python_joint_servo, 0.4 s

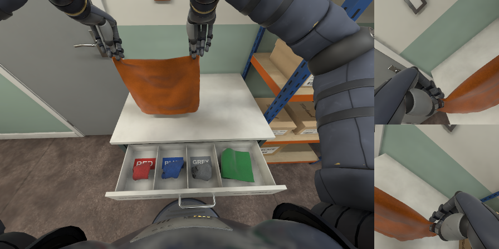R joints 106 24 -72 95 68 -103 69, 561 -66 1130, 3 0 -100, 100 -9 3, 0, tips 14 39 125, 21 54 127, 1 51 125, -12 47 122, -28 49 109. L joints 115 45 -85 98 81 -83 50, 574 179 1130, 4 -1 -100, -99 9 -4, 0, tips 14 -39 125, 22 -53 126, 2 -50 125, -13 -47 122, -28 -49 109. Torso joints 605. Base. Head -5 52. Camera 125 -7 1310, 61 -5 -79, -9 -100 0
right.servo_j([1.846, 0.419, -1.248, 1.654, 1.189, -1.796, 1.210])
right.gripper.move(0.000)
right.move_thumb(0.014, 0.039, 0.125)
right.move_index(0.021, 0.054, 0.127)
right.move_middle(0.001, 0.051, 0.125)
right.move_ring(-0.012, 0.047, 0.122)
right.move_little(-0.028, 0.049, 0.109)
left.servo_j([2.012, 0.778, -1.491, 1.718, 1.420, -1.457, 0.866])
left.gripper.move(0.000)
left.move_thumb(0.014, -0.039, 0.125)
left.move_index(0.022, -0.053, 0.126)
left.move_middle(0.002, -0.050, 0.125)
left.move_ring(-0.013, -0.047, 0.122)
left.move_little(-0.028, -0.049, 0.109)
torso.move(0.605)
base.move(0.000, 0.000, 0.000)
head.move(-0.088, 0.907)

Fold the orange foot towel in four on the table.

right.servo_j([1.880, 0.476, -1.288, 1.742, 1.245, -1.781, 1.263])
right.move_thumb(0.020, 0.078, 0.104)
right.move_index(0.019, 0.031, 0.116)
right.move_middle(0.005, 0.040, 0.119)
left.servo_j([2.019, 0.790, -1.488, 1.791, 1.423, -1.473, 0.926])
left.move_thumb(0.020, -0.079, 0.104)
left.move_index(0.018, -0.028, 0.115)
left.move_middle(0.005, -0.039, 0.119)
left.move_little(-0.028, -0.048, 0.109)
head.move(-0.086, 0.907)
